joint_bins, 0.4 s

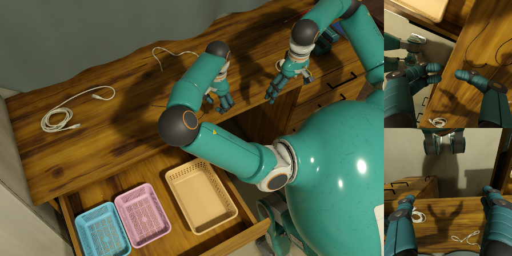R joints 145 40 -57 118 -59 102 -153, 304 16 286, 0 0 -100, 0 100 0, 126, tips 0 -75 146, 12 74 147, -12 74 147. L joints 25 137 31 122 -47 78 71, 393 238 236, -1 1 -100, 94 33 -1, 22, tips 0 20 129, 12 -19 130, -12 -19 130. Torso joints 233. Camera -226 614 1159, 52 -24 -82, -46 -89 -4

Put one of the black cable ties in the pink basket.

128 128 128 128 128 128 128 255 128 128 128 128 128 128 128 128 128 95 132 144 114 118 120 182 46 128 128 128 128 128 128 128 128 128 128
